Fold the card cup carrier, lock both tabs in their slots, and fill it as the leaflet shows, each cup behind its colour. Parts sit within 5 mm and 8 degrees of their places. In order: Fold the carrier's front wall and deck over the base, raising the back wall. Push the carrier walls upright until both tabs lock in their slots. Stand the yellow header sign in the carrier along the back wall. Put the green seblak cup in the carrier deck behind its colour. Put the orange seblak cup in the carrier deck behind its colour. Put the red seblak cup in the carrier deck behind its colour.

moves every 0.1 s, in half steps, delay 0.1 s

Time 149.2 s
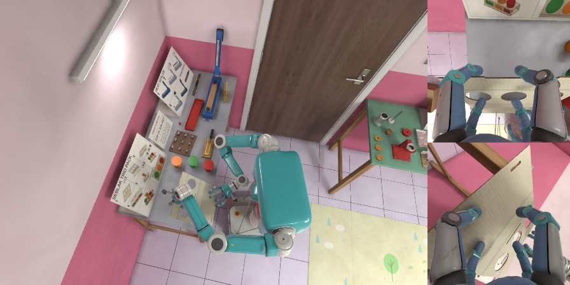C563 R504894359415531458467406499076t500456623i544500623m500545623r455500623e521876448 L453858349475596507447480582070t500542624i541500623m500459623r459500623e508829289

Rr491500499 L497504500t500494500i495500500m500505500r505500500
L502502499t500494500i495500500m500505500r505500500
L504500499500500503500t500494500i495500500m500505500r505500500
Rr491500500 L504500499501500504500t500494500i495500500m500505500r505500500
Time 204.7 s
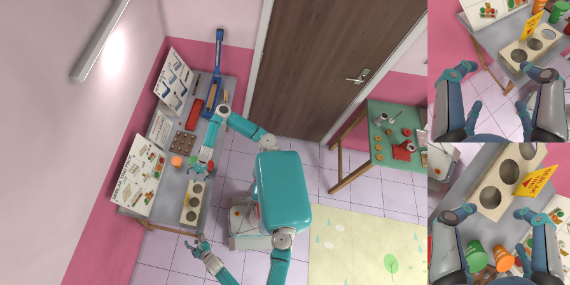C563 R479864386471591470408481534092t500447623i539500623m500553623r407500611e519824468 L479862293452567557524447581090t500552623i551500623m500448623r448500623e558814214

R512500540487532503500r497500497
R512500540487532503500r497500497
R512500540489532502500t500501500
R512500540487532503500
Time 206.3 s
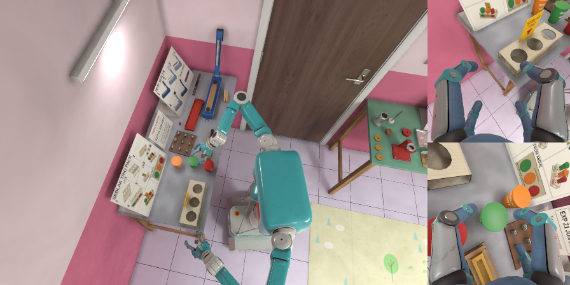C563 R480869421438577482472500596092t500448623i539500623m500553623r406500610e548825494 L480862293452567557524447582090t500552623i551500623m500448623r448500623e558814214

R502498499500500500500
hold
R499502498
R490518495
R481536493
R478544493
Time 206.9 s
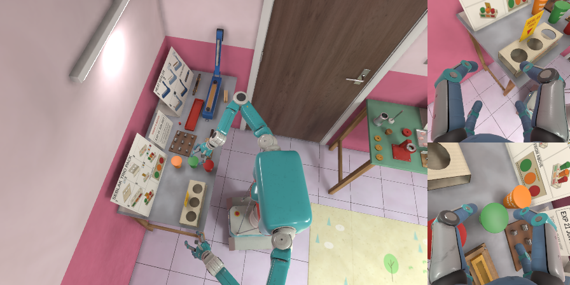C563 R479870421438577482472500596092t500448623i539500623m500553623r406500610e546827493 L480862293452567557524447582090t500552623i551500623m500448623r448500623e558814214

R481542493
R483542493e484524490
R485538495
R490522498
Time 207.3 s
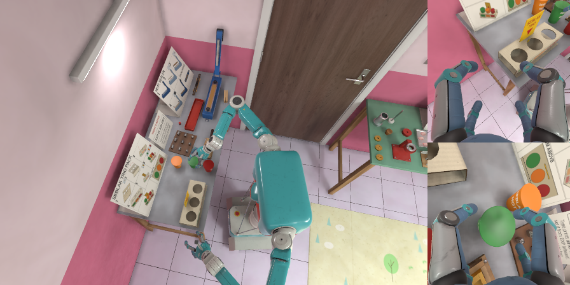C563 R474881419438577482472500596092t500448623i539500623m500553623r406500610e542833491 L480862293452567557524447582090t500552623i551500623m500448623r448500623e558814214

hold
hold
hold
R502498499t500507500m500492500
Rt500513500
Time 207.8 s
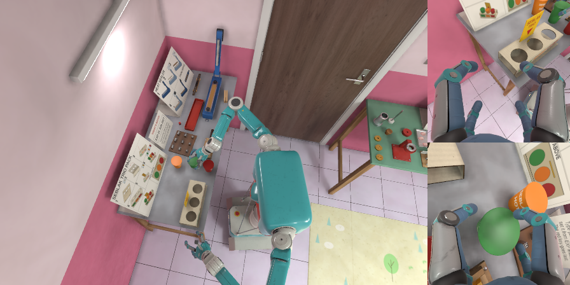C563 R472884419438577482472500596092t500448623i539500623m500553623r406500610e541835490 L480862293452567557524447582090t500552623i551500623m500448623r448500623e558814214

Rt500513500m500493501
Rt500512499m500495501
Rt500508499m500495501
Rm500494501
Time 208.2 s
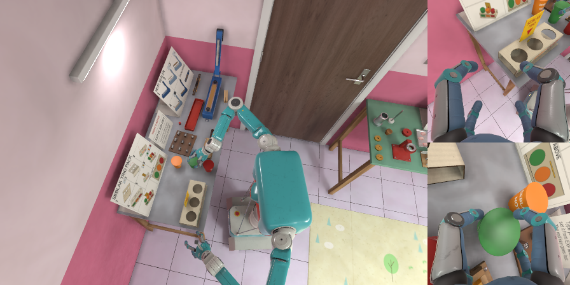C563 R472885418438577482473500596071t500461623i539500623m500545624r406500610e541835490 L480862293452567557524447582090t500552623i551500623m500448623r448500623e558814214

Rt500501500m500494501
Rm500494500
Rm500493500
Rt500501500m500493499
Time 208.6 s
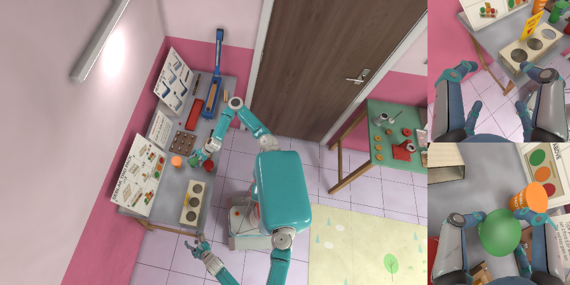C563 R472884418438577482472500596062t500464623i539500623m500540625r406500610e541835490 L480862293452567557524447582090t500552623i551500623m500448623r448500623e558814214

Rt500503499
Rt500504499
R501492502t500506499
R502464499t500507499
R502434496
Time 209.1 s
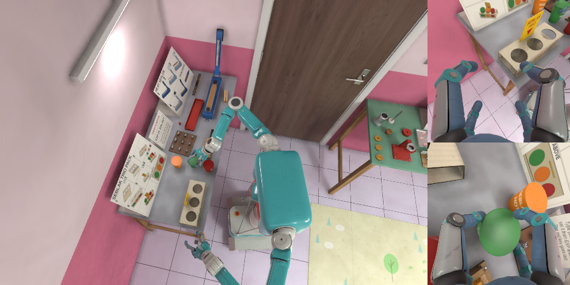C563 R472883419438577483473500596061t500465623i539500623m500539625r405500610e541835490 L479862293452567557524447582090t500552623i551500623m500448623r448500623e558814214

R501410489
R500400482
R500394479e483452483 Le500500500
R499394477e481454482
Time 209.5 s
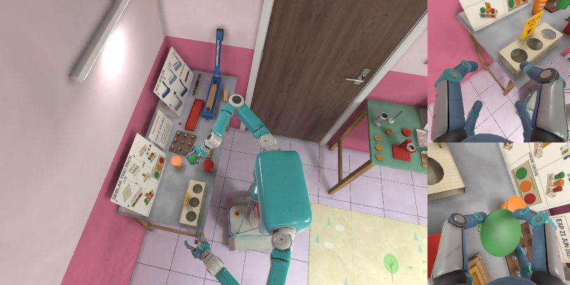C563 R472864416438577482472500596060t500466623i539500623m500540625r405500610e540827489 L480862293452567557524447582090t500552623i551500623m500448623r448500623e558814214

R500396476e479456476
R502402472
R501414462503500500500
R500426449
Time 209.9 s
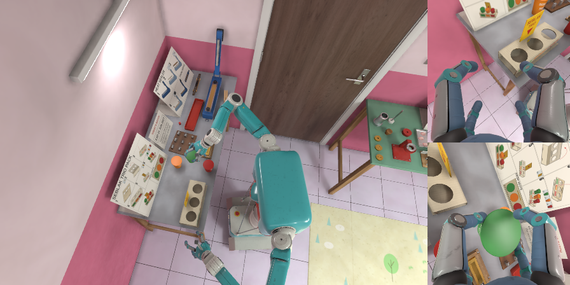C563 R472843410438577482472500596060t500466623i539500623m500540625r405500610e535818485 L479862293452567557524447582090t500552623i551500623m500448623r448500623e558814214

R499448432
R500466418
R500482406501500502500
R501492398
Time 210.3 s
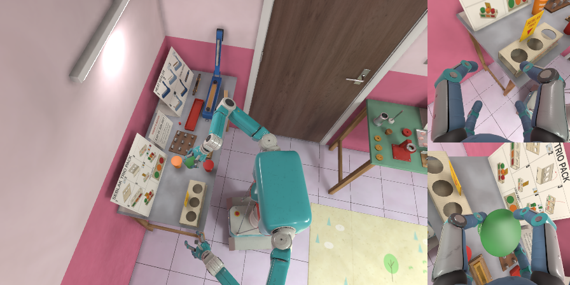C563 R472833394439577483472499596060t500466623i539500623m500540625r405500610e524813472 L479862293452567557524447582090t500552623i551500623m500448623r448500623e558814214

R501498395501500502500e451486408
R501498395e459482403
R501496395501500502500e467484402
R502498394501500502500
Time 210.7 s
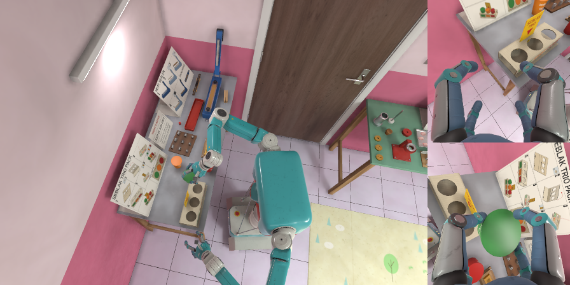C563 R471833374438577484472498596060t500466623i539500623m500540625r405500610e513809452 L479862293452567557524447582090t500552623i551500623m500448623r448500623e558814214

R501500395
R501506401
R501520414501500502500
R503538425e496512432
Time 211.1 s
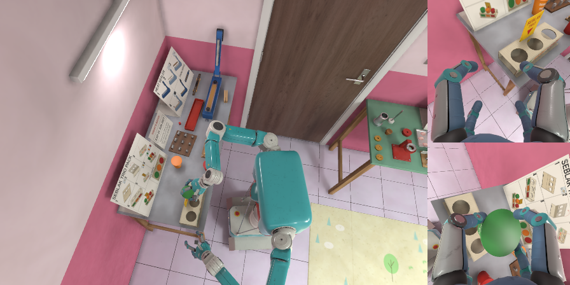C563 R471834351438577485473497596060t500466623i539500623m500540625r405500609e508808430 L479862293452567557524447582090t500552623i551500623m500448623r448500623e558814214

R502558439e496522447
R502574453
R502588463
R502594469
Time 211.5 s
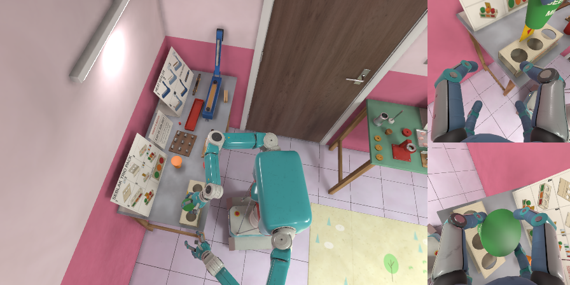C563 R471847337438577486473496596060t500466623i539500623m500540625r405500609e507813417 L480862293452567557524447582090t500552623i551500623m500448623r448500623e558814214

R502592475e494578476
R503580479e497592481
R504548489e501566489
hold
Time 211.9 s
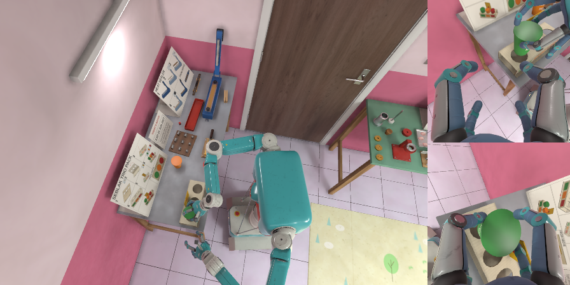C563 R471869331438577486473496596060t500466623i539500623m500540625r405500609e506830411 L479862293452567557524447582090t500552623i551500623m500448623r448500623e558814214

hold
hold
R506512500e500520500
R510526499e503544497
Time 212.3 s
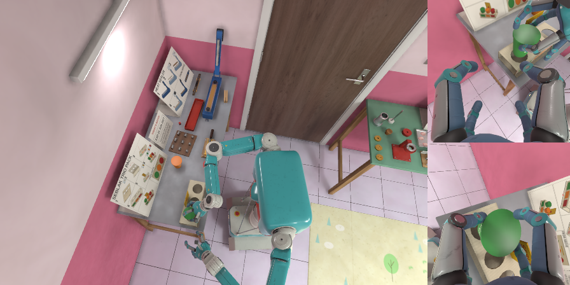C563 R471869331438577486473496596060t500466623i539500623m500540625r404500609e506833411 L479862293452567557524447582090t500552623i551500623m500448623r448500623e558814214

R510536499e506556498
R506538500e507556499
R503540500e509554498
R502536499e511552498
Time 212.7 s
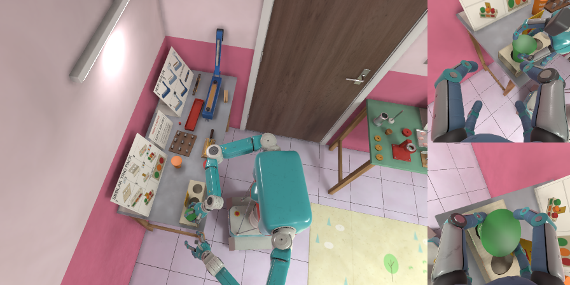C563 R472878331438577486473496596060t500466623i539500623m500540625r404500609e507843410 L480862293452567557524447582090t500552623i551500623m500448623r448500623e558814214

R502528499e510542499
R503520500e508532501
R501510502
hold
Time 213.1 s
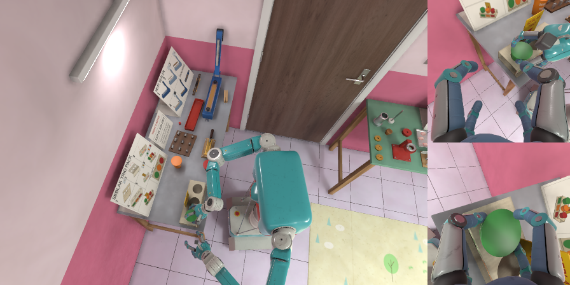C563 R472884331438577486473496596060t500467623i539500623m500540625r404500609e509853410 L479862293452567557524447582090t500552623i551500623m500448623r448500623e558814214

hold
hold
Rt500497501m500498500r497500498
Rt500487501m500508500
hold
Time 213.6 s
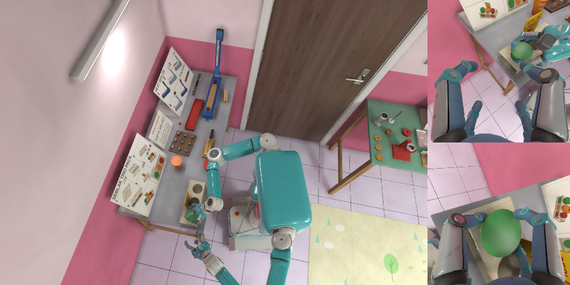C563 R472884331438577486473496596062t500465623i539500623m500540625r404500608e509853410 L480862293452567557524447582090t500552623i551500623m500448623r448500623e558814214

Rt500487500m500509500r498500498
Rt500488499m500508500r499500499
Rt500492499m500506499
Rt500496500
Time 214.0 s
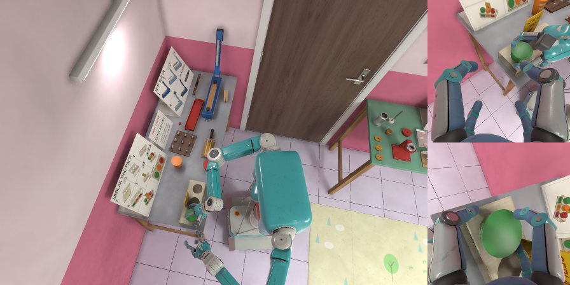C563 R472885331438577486473496596087t500449623i539500623m500550625r402500606e509853410 L480862293452567557524447582090t500552623i551500623m500448623r448500623e558814214

hold
Rm500501499
Rt500501500
hold
Rt500502500
hold
R503492500
R507470502e503508497
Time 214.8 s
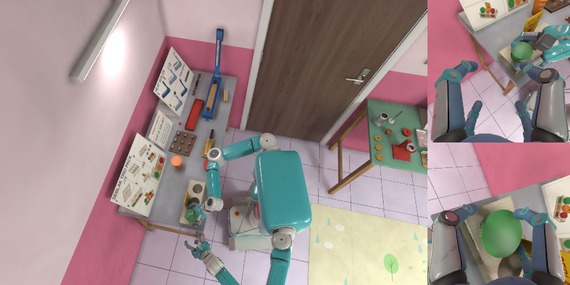C563 R472884331438577486473496596091t500449623i539500623m500552624r402500606e509853410 L479862293452567557524447582090t500552623i551500623m500448623r448500623e558814214

R512444508e502502499
R521438527
R527444548
R517460570498500501500
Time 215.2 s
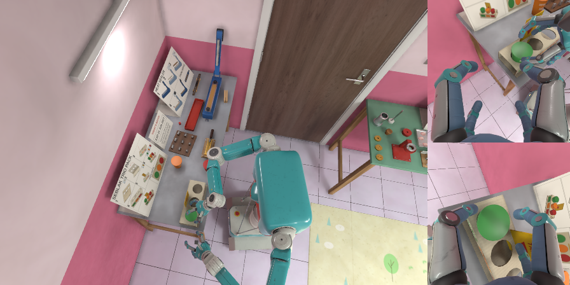C563 R476874335438577486473496596090t500449623i539500623m500552624r402500606e509853411 L480862293452567557524447581090t500552623i551500623m500448623r448500623e558814214

R502476587
R490490594e499506589
R482496598499500498500e505504597
R478496599e512506599
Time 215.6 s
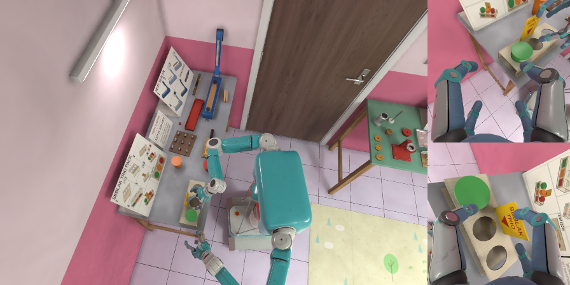C563 R476870351437576485472496596090t500449623i539500623m500552624r402500606e508853427 L479862293452567557524447581090t500552623i551500623m500448623r448500623e558814214

R478496599e520506595
R478498599499500498500e527504594
R477498601e534502596
R477498601e538500592
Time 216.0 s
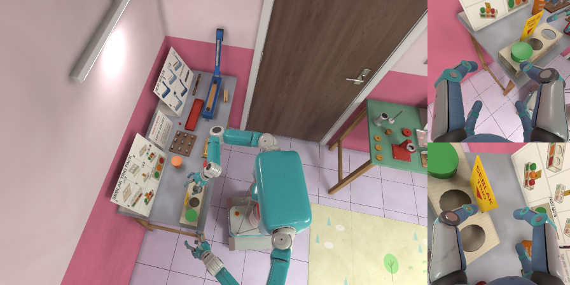C563 R470869376438577484472498596090t500449623i539500623m500552624r402500606e512854449 L479862293452567557524447581090t500552623i551500623m500448623r448500623e558814214

R477498598e543498585
R477498598499500498500e547496581
R474498598e550492578
R470498596
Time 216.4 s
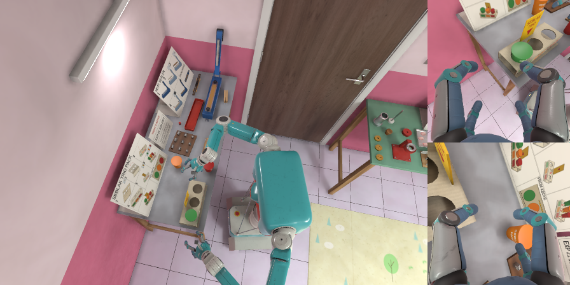C563 R465870398438577483472499596090t500449623i539500623m500552624r402500606e522854468 L480862293452567557524447581090t500552623i551500623m500448623r448500623e558814214

R463498591
R452498585
R447498576498500501500
R465496545
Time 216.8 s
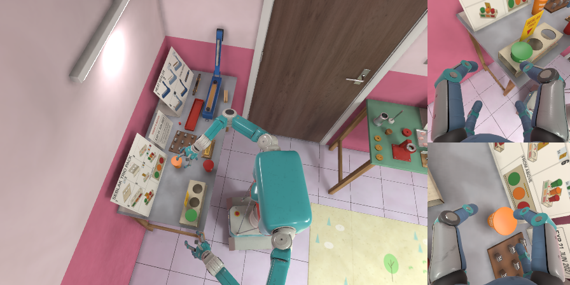C563 R456869417438577483472499596090t500449623i539500623m500553624r402500606e531852479 L480862293452567557524447582090t500552623i551500623m500448623r448500623e558814214

R489498515500500500500
hold
hold
hold
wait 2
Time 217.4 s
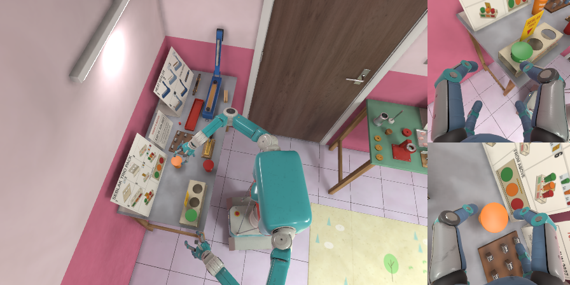C563 R453870421438577482472500596090t500449623i539500623m500553624r402500606e532851481 L480862293452567557524447582090t500552623i551500623m500448623r448500623e558814214

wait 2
R492518494
R482538492
R479544494
R482544495
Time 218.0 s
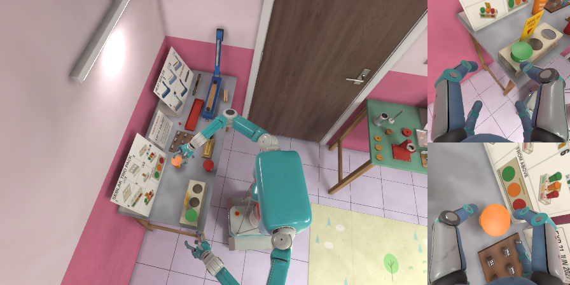C563 R451874420438577482472500596090t500449623i539500623m500553624r402500606e532853480 L480862293452567557524447582090t500552623i551500623m500448623r448500623e558814214

R483542493
R485538495e496514490
R492524497
hold
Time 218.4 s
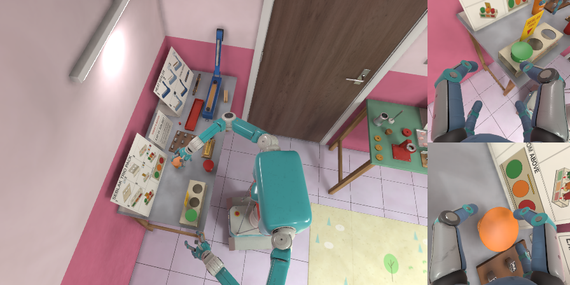C563 R446884419439577482472500596090t500449623i539500623m500553624r402500606e531858477 L479862293452567557524447582090t500552623i551500623m500448623r448500623e558814214

hold
hold
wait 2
R500496500
hold
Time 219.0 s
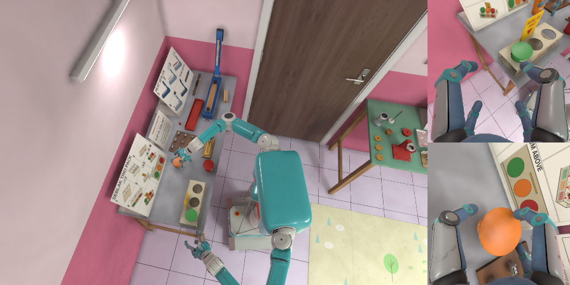C563 R446885419438577482472500596090t500449623i539500623m500553624r402500606e531858477 L480862293452567557524447582090t500552623i551500623m500448623r448500623e558814214

R501496502
hold
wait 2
Rt500513500m500492500
hold
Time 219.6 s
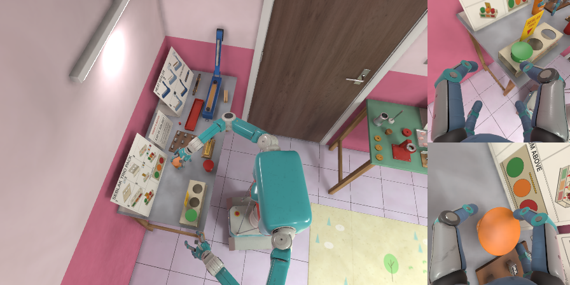C563 R446885419438577482472500596090t500449623i539500623m500553624r402500606e531858477 L480862293452567557524447582090t500552623i551500623m500448623r448500623e558814214

Rt500513500m500493501
Rt500508499m500495501
Rt500505499m500495501
Rm500494501
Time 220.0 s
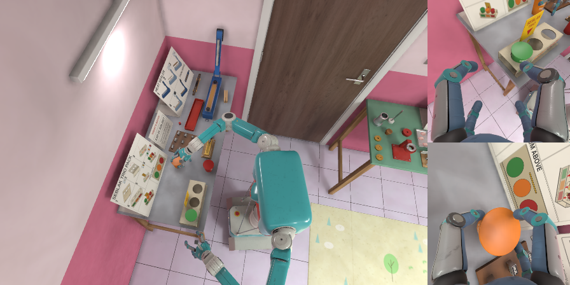C563 R446885419438577482472500596069t500463623i539500623m500545624r402500606e531858477 L480862293452567557524447582090t500552623i551500623m500448623r448500623e558814214

Rm500494500
Rm500494500
Rm500493500
Rt500502499
Rt500503499
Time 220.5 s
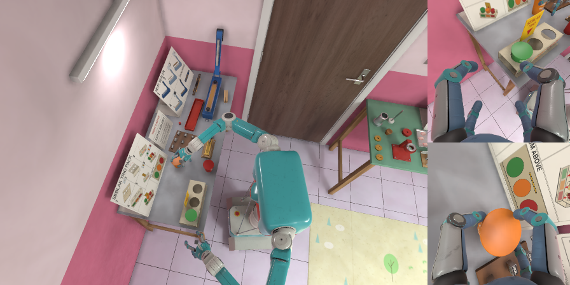C563 R446885419438577482472500596062t500464623i539500623m500540625r402500606e531858477 L479862293452567557524447582090t500552623i551500623m500448623r448500623e558814214

Rt500505498m500495499
R502492499t500506498
R506466498t500507498
R513440491
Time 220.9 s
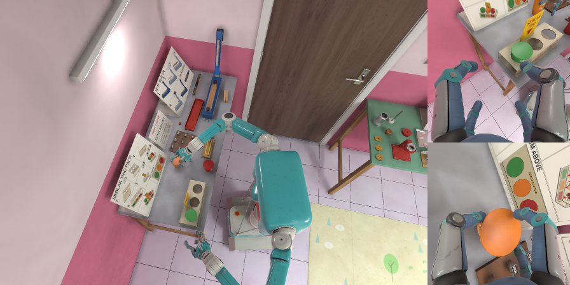C563 R446885419438577482472500596061t500465622i539500623m500539625r402500606e531858477 L479862293452567557524447582090t500552623i551500623m500448623r448500623e558814214

R538432477
R562434461
R571444451
R572450442500498500500
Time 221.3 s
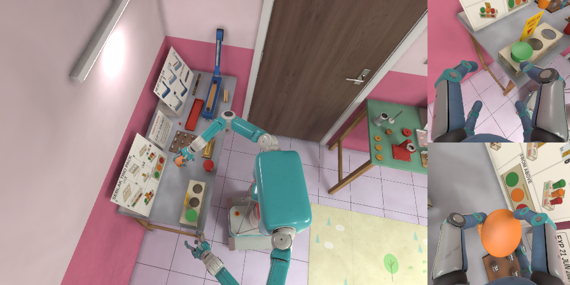C563 R454872414438577482472500596060t500467621i539500623m500540625r402500606e529853477 L479862293452567557524447582090t500552623i551500623m500448623r448500623e558814214

R567462431e472482474
R560474420503498500500e461488459
R554484410503496500500
R550492405
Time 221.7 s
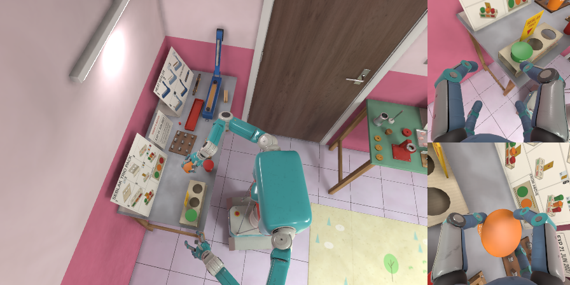C563 R468864399438577482471499596060t500467621i539500623m500540625r402500606e523850472 L480862293452567557524447582090t500552623i551500623m500448623r448500623e558814214

R549496404501496502500
R547496402
R544496402501498502500e461494407
R539498405502496499500e468490406
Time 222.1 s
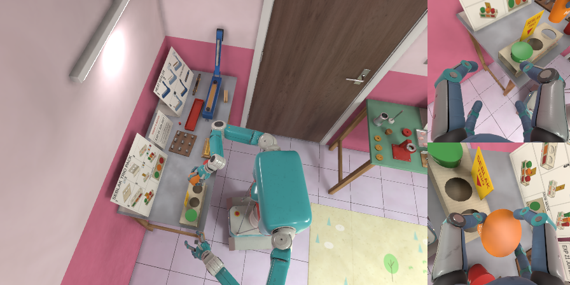C563 R477863381438576481468497595060t500467621i539500623m500540625r402500606e513851454 L479862293452567557524447582090t500552623i551500623m500448623r448500623e558814214

R523502411502496499500e477494414
R502510418501496502500e485498423
R476522436e493502447
R459530459
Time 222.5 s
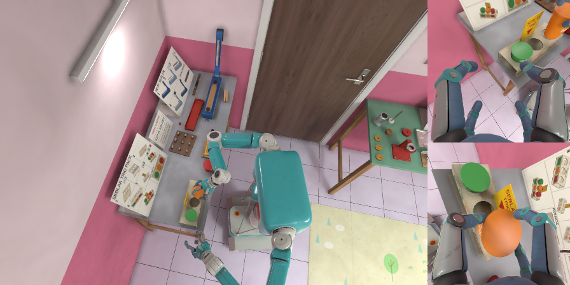C563 R482865358439577481466496594060t500467621i539500623m500540625r402500606e508850435 L480862293452567557524447582090t500552623i551500623m500448623r448500623e558814214

R469520482
R490506495
hold
hold
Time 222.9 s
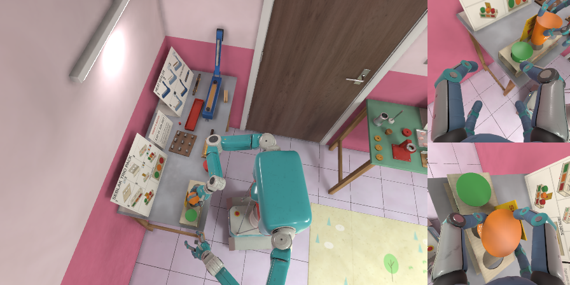C563 R476869352439577481466496594060t500467621i539500623m500540625r402500606e508851431 L479862293452567557524447582090t500552623i551500623m500448623r448500623e558814214

R504512499
R505528496
R505538496
R503538500
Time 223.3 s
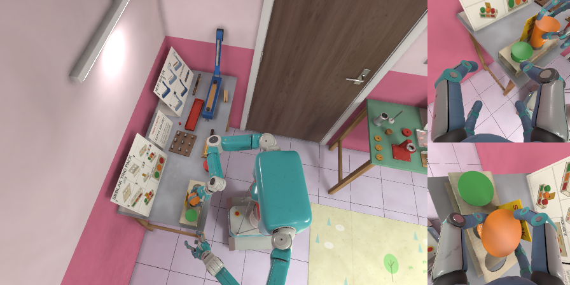C563 R476872352439577481466496594060t500467621i539500623m500540625r402500606e508853431 L479862293452567557524447582090t500552623i551500623m500448623r448500623e558814214

R503538500
R503536500
R503528500
R501520502e503506503
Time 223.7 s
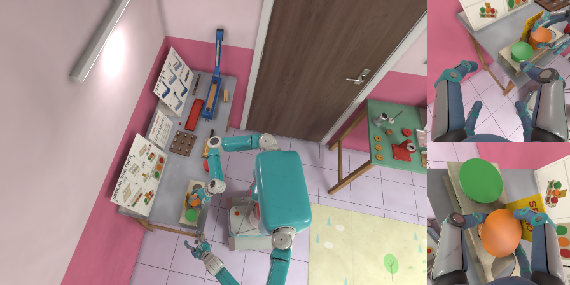C563 R477881352439577481466496594060t500467621i539500623m500540625r402500606e510858432 L479862293452567557524447582090t500552623i551500623m500448623r448500623e558814214

R503510500
hold
hold
hold
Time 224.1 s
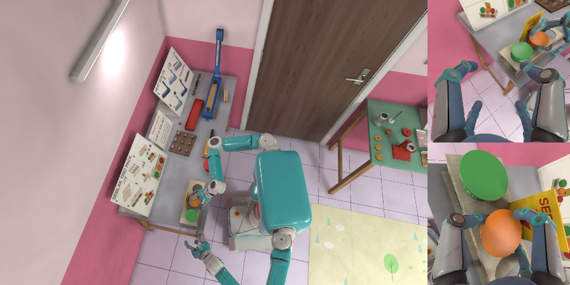C563 R477884352439577481466496594060t500467621i539500623m500541625r402500606e510859433 L479862293452567557524447582090t500552623i551500623m500448623r448500623e558814214

hold
Rt500487501m500508500
hold
Rt500488501m500509500
Rt500487500m500508500
Rt500492501m500506499
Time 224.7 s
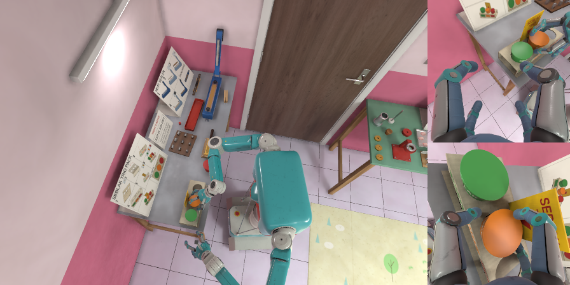C563 R477885352439577481466496594078t500456622i539500623m500547625r402500606e510859433 L479862293452567557524447582090t500552623i551500623m500448623r448500623e558814214

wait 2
Rm500501499
Rm500500499
hold
Rt500501500
hold
R501492502
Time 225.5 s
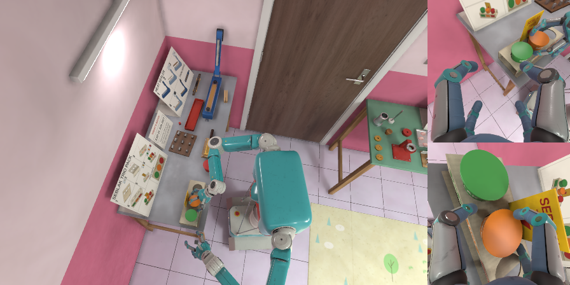C563 R477885352439577481466496594092t500448623i539500623m500553623r402500606e510859433 L479862293452567557524447582090t500552623i551500623m500448623r448500623e558814214

R505468503
R509440508500498500500
R516424524500494500500
R519420542500490500500e493460538
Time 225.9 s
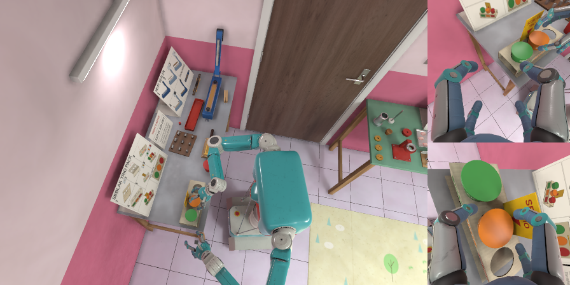C563 R478876353439577480464496593091t500448623i539500623m500553623r402500606e509857433 L479862293452567557524447581090t500552623i551500623m500448623r448500623e558814214

R523430560500486500500e502466562
R527444573499482498500e513476579
R531466587499480498500
R532488600499476498500
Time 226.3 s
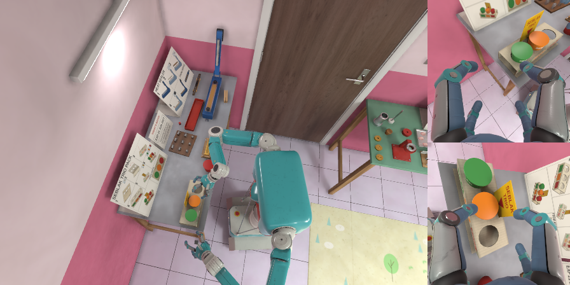C563 R483862367442576472454497589091t500448623i539500623m500553623r402500606e510850445 L479862293452567557524447581090t500552623i551500623m500448623r448500623e558814214

R529498602500474497500
R525498604500474497500
R519498606499474498500
R519500603499476498500
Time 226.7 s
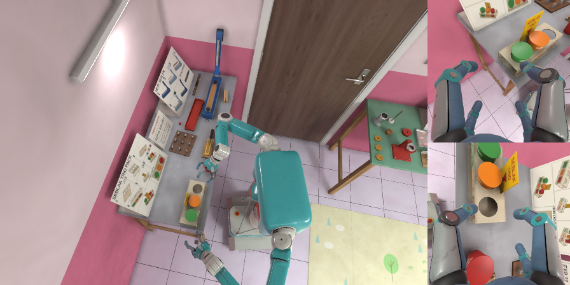C563 R489862389449577461437498578091t500448623i539500623m500553623r402500606e524851472 L479862293452567557524447581090t500552623i551500623m500448623r448500623e558814214

R534502593499478498500
R549508582499480498500
R548528578499480498500
R538542573499482498500
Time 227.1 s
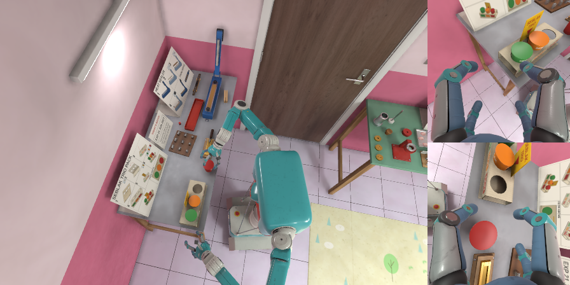C563 R498864409457577452426500567091t500448623i539500623m500553623r402500606e549847493 L480862293452567557524447581090t500552623i551500623m500448623r448500623e558814214

R520532547500488500500
R506512516
R501500502502500499500
hold
